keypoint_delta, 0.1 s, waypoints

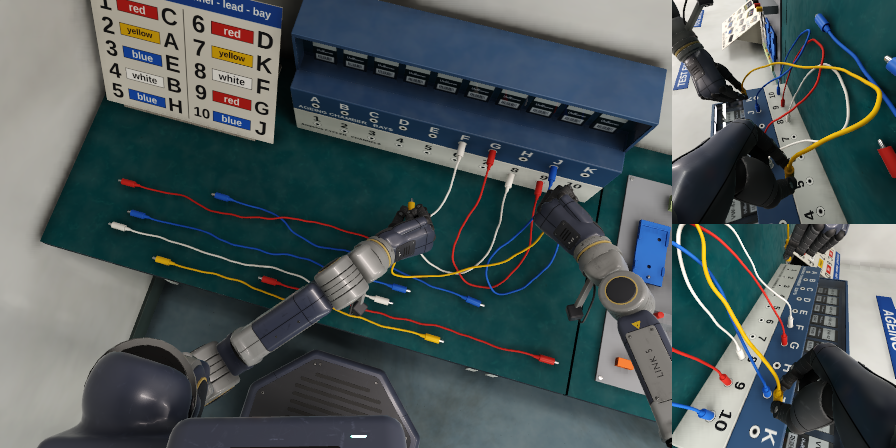R 389 989 336, 36 56 75, -89 -3 45, 1, tips 15 34 124, 18 56 126, 6 45 63, -10 43 56, -21 42 51. L 129 1041 325, 8 55 83, -100 3 8, 2, tips 14 -34 125, 16 -58 126, 7 -45 64, -10 -42 57, -22 -41 51. Base. Camera 1148, -1 96 28, 100 1 0

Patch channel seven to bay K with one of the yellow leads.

R550505501477500512483500504t502517494i501483494m500500501r500500500l500500500 L559521501527498500517498496t502487496i502513496m500500500r500499499l500500500 B501500500
